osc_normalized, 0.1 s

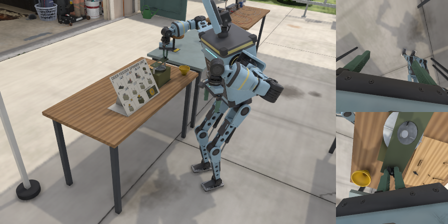R 259 -559 206, 0 0 -100, 96 -28 0, 13. L 380 477 381, 0 0 -100, 0 -100 0, 110. Base. Camera 1042 1535 1134, -31 -77 -55, -94 34 5

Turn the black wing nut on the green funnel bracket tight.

[0.000, 0.000, 0.000, 0.000, 0.000, -0.337, 1.00, 0.000, 0.000, 0.000, 0.000, 0.000, 0.000, -1.00, 0.000, 0.000, 0.000]
